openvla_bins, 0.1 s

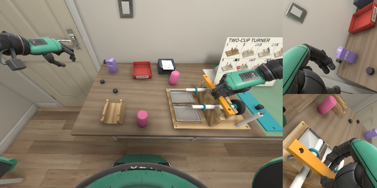R 354 7 422, 1 48 88, -100 0 1, 17, tips 15 31 124, 24 63 125, 7 63 126, -10 43 56, -22 42 51. L -349 -154 445, -7 25 97, -69 69 -23, 32, tips 15 -23 124, 23 -70 125, 6 -70 125, -10 -40 66, -22 -39 59. Base. Head 0 46. Camera 495, 0 -62 -78

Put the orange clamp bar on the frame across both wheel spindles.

128 128 128 128 128 128 6 128 128 128 128 128 128 128 128 128 128 128 128 128 128 128 128 128 128 128 128 128 85 128 128 128 128 128 128 128 128 128 128 128 128 128 128 128 128 128 128 128 128
